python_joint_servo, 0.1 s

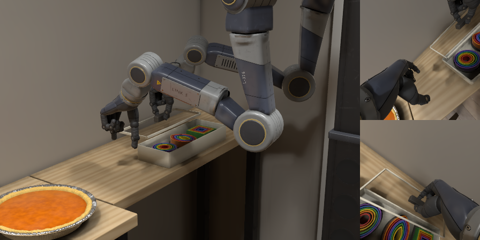R joints -23 15 -8 88 -17 -71 31, 500 -29 93, 0 0 -100, 100 0 0, 5, tips 15 33 124, 16 61 126, 7 44 64, -10 41 57, -22 41 52. L joints -21 -4 31 109 15 -71 -21, 433 222 102, 0 0 -100, -98 20 0, 48, tips 15 -4 124, 15 -90 125, 6 -44 74, -10 -40 66, -21 -39 60. Torso joints 745. Base. Camera -519 1290 611, 56 -77 -31, -81 -58 -1
right.servo_j([-0.393, 0.267, -0.132, 1.544, -0.294, -1.245, 0.549])
right.gripper.move(0.005)
right.move_thumb(0.015, 0.033, 0.124)
right.move_index(0.016, 0.061, 0.126)
right.move_middle(0.007, 0.044, 0.064)
right.move_ring(-0.010, 0.041, 0.057)
right.move_little(-0.022, 0.041, 0.052)
left.servo_j([-0.368, -0.061, 0.542, 1.909, 0.259, -1.248, -0.371])
left.gripper.move(0.048)
left.move_thumb(0.015, -0.004, 0.124)
left.move_index(0.015, -0.090, 0.125)
left.move_middle(0.006, -0.044, 0.074)
left.move_ring(-0.010, -0.040, 0.066)
left.move_little(-0.021, -0.039, 0.060)
torso.move(0.745)
base.move(0.000, 0.000, 0.000)

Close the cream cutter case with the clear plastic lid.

right.servo_j([-0.427, 0.158, -0.156, 1.670, -0.332, -1.284, 0.598])
right.gripper.move(0.000)
right.move_thumb(0.016, 0.046, 0.121)
right.move_index(0.017, 0.050, 0.122)
right.move_middle(0.007, 0.044, 0.063)
right.move_ring(-0.010, 0.041, 0.056)
right.move_little(-0.021, 0.041, 0.051)
left.servo_j([-0.368, -0.060, 0.541, 1.907, 0.258, -1.247, -0.371])
left.move_middle(0.007, -0.044, 0.074)
left.move_ring(-0.010, -0.040, 0.065)
left.move_little(-0.021, -0.039, 0.059)
